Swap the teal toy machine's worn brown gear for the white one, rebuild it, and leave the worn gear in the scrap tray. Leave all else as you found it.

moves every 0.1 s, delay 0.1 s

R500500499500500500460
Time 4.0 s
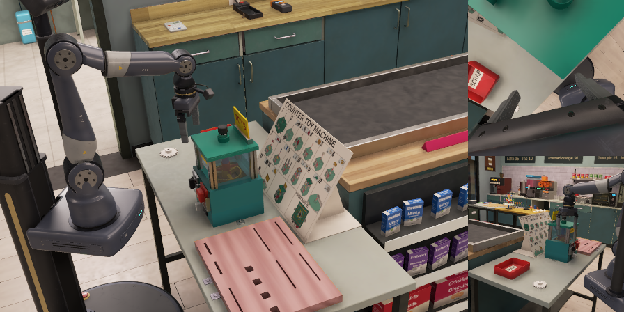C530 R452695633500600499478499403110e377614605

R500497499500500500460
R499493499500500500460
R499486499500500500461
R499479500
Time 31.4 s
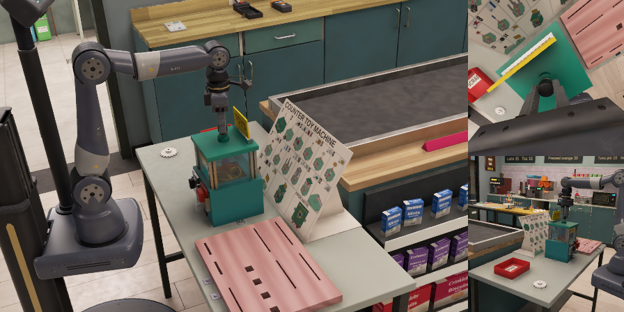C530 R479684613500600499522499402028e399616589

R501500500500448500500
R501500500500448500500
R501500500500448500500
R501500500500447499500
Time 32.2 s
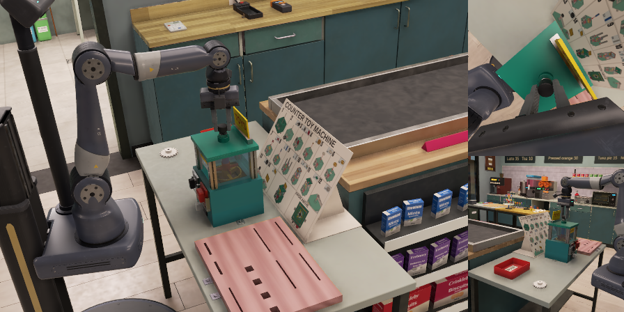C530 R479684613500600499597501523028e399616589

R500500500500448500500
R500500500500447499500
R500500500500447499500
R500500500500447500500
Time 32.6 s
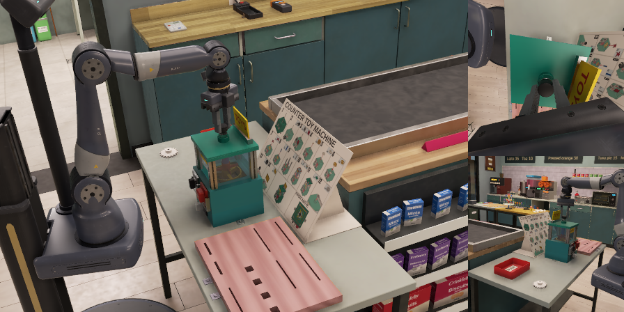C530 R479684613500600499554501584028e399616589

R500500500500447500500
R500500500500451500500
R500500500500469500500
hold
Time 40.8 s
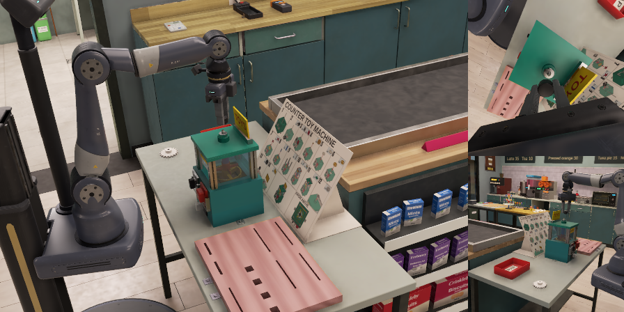C530 R481676606500600499538501593028e400616587

R517517454500514499500
R516522453500516499500
R516525454500517500500
R516527456499518500500
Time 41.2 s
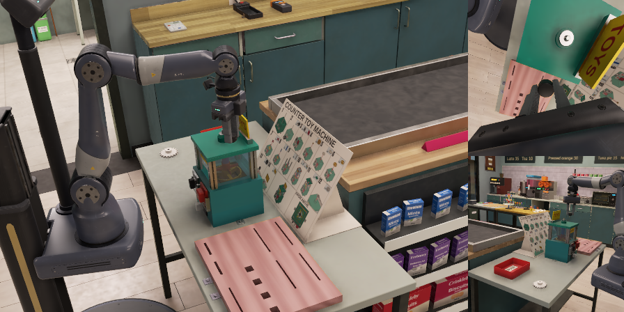C530 R488684587500600500557500582028e405617583

R516528458499517500500
R515530459500517500500
R514532459500517500500
R513533461499517499500
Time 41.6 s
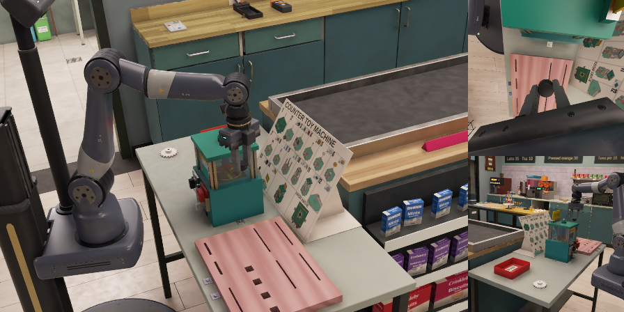C530 R494697568499600500576500565028e414620578

R513535461499517499500
R513537464500517500500
R513540465500517500500
R512541469499517500500
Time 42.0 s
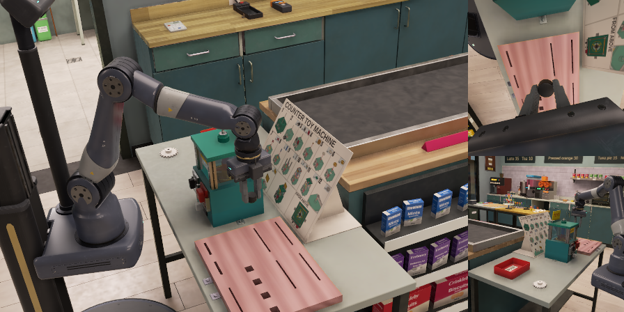C530 R499713552499600500590501543028e425625571

R510543472499517499500
R508546477500514499500
R506546482500511500500
R503541489500507500500
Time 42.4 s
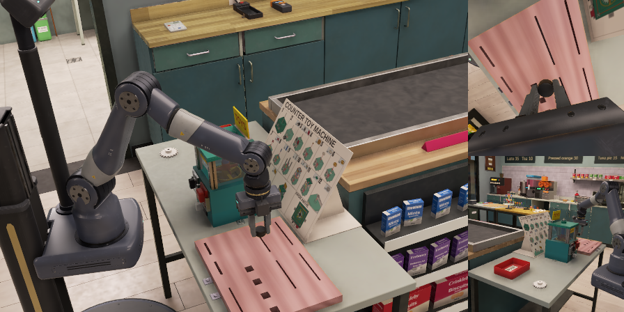C530 R503732540499600500598501521028e435634564

R501534495
R500522499
R499513501
R499505501
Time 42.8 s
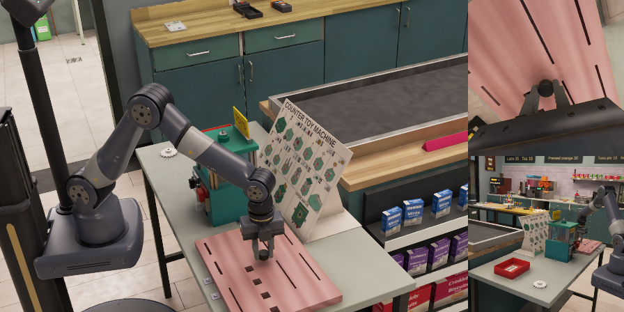C530 R503746538499600500598501517028e440638562

hold
hold
R499500500500500500516
hold
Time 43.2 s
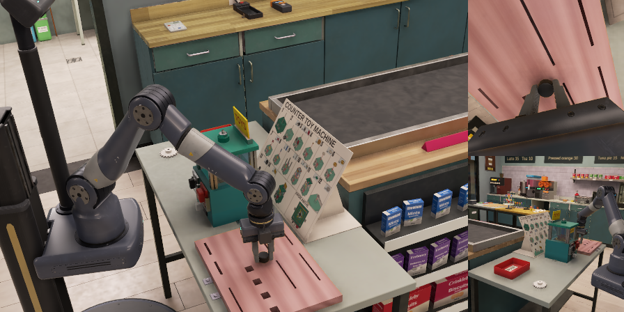C530 R503746538499600500598501517031e440638562

hold
hold
R500496500
R500490500
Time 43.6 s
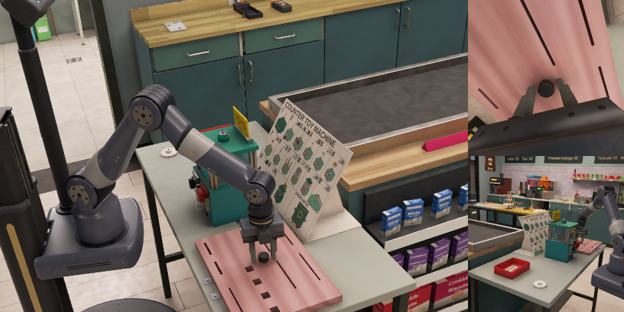C530 R503746538499600500598501517044e440638562

R499479500
R499466501
R497456506500503500496
R494452513500507500500
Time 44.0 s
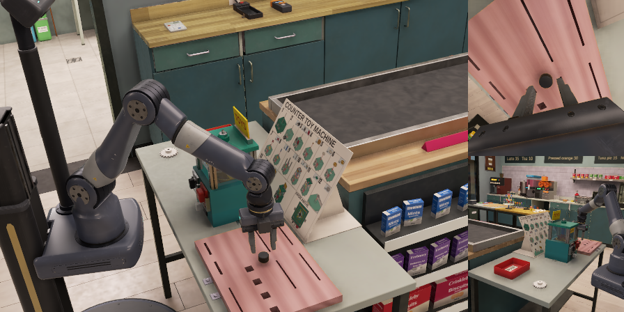C530 R503733539499600500599501516040e434633564

R492452520500510500500
R489455526500512500500
R488458531500513500500
R486460534500514500500
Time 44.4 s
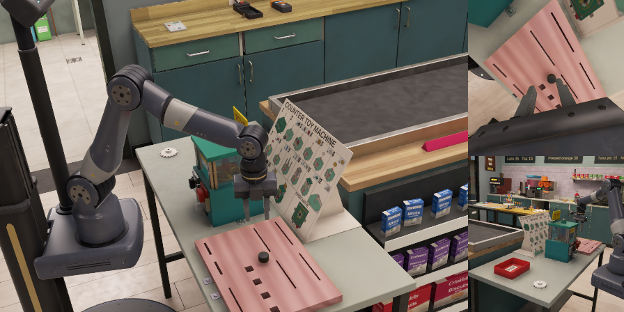C530 R500713550500600499600500498040e423625572

R486464535500514501500
R485466537501513501500
R485468539501513500500
R484470541500514500500
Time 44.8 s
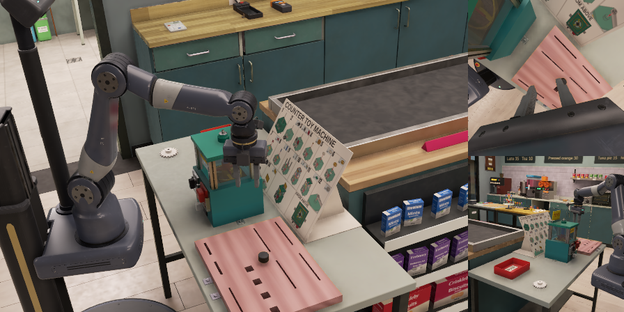C530 R494698566500600499597500478040e413620579

R484472543500514500500
R484473543501514500500
R483475543501514500500
R483477545501514501500
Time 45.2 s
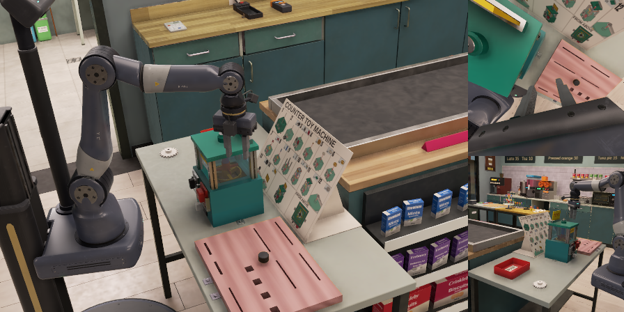C530 R488686586500600499590499457040e404617584

R483480546501513501500
R483484546500512500500
R483489543500510500500
R486497536501507500500
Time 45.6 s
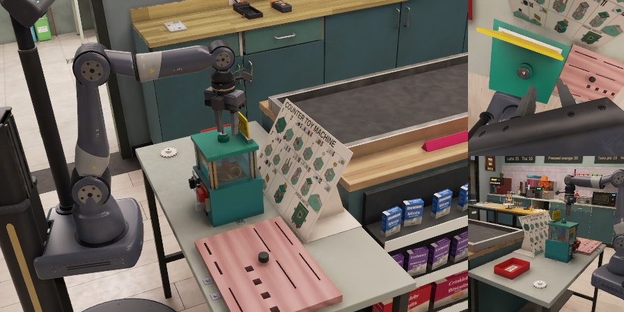C530 R482679606500600498581499442040e400616587

R490507526501504500500
R495516513
R498520505
R499517501
